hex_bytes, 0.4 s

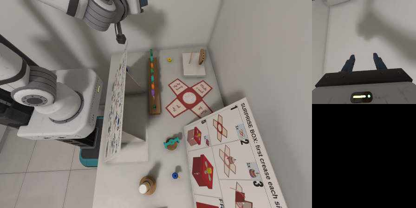R -92 293 553, 30 41 86, -95 17 25, 56. Camera 636, -7 90 44, 100 7 0

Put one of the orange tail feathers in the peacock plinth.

A7271C7AC73AB63795BE6
